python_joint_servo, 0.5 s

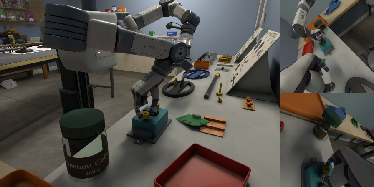R joints 96 37 -106 99 98 -114 -171, 470 -245 80, 0 0 -100, -62 -79 0, 13, tips 16 28 124, 15 66 126, 7 45 63, -10 43 56, -22 42 51. L joints 126 47 -128 110 -40 47 127, 463 125 179, 0 0 -100, 0 100 0, 20, tips 15 -22 124, 15 -71 126, 6 -44 74, -10 -40 66, -22 -39 60. Torso joints 730. Camera 708 -724 354, -44 82 -35, 88 47 -1
right.servo_j([1.670, 0.647, -1.849, 1.721, 1.716, -1.984, -2.978])
right.gripper.move(0.013)
right.move_thumb(0.016, 0.028, 0.124)
right.move_index(0.015, 0.066, 0.126)
right.move_middle(0.007, 0.045, 0.063)
right.move_ring(-0.010, 0.043, 0.056)
right.move_little(-0.022, 0.042, 0.051)
left.servo_j([2.204, 0.817, -2.228, 1.920, -0.695, 0.824, 2.212])
left.gripper.move(0.020)
left.move_thumb(0.015, -0.022, 0.124)
left.move_index(0.015, -0.071, 0.126)
left.move_middle(0.006, -0.044, 0.074)
left.move_ring(-0.010, -0.040, 0.066)
left.move_little(-0.022, -0.039, 0.060)
torso.move(0.730)

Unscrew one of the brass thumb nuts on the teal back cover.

right.servo_j([1.653, 0.732, -1.838, 1.523, 2.099, -1.814, -2.343])
right.gripper.move(0.020)
right.move_thumb(0.016, 0.022, 0.124)
right.move_index(0.015, 0.072, 0.126)
right.move_middle(0.006, 0.043, 0.071)
right.move_ring(-0.010, 0.040, 0.063)
right.move_little(-0.022, 0.040, 0.057)
left.servo_j([2.204, 0.817, -2.229, 1.923, -0.697, 0.820, 2.213])
left.move_index(0.015, -0.072, 0.126)
left.move_middle(0.006, -0.044, 0.075)
left.move_ring(-0.010, -0.040, 0.067)
left.move_little(-0.021, -0.039, 0.060)
torso.move(0.731)
